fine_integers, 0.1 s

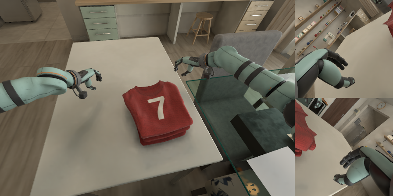R 682 -254 82, 21 24 -95, 66 67 32, 28, tips 12 19 104, 18 60 106, 3 60 105. L 638 140 84, 27 -16 -95, -85 43 -31, 32, tips 12 -17 104, 18 -62 105, 4 -61 106. Base. Head -8 38. Camera 191 -12 504, 63 -11 -77, -14 -99 3
68160,-25441,8247,11324,27739,4688,2797,1208,1944,10440,1753,5999,10568,324,6003,10521,63837,14030,8356,-15470,25254,-4165,3193,1236,-1694,10435,1788,-6190,10548,360,-6104,10556,0,0,0,-1392,6649

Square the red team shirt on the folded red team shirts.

67650,-25433,9117,12427,27693,3178,2822,1233,2005,10443,1750,6004,10566,327,6008,10517,63230,12561,9152,-16922,25085,-2700,3206,1249,-1674,10436,1785,-6192,10546,362,-6106,10552,26,0,1,-1398,6654
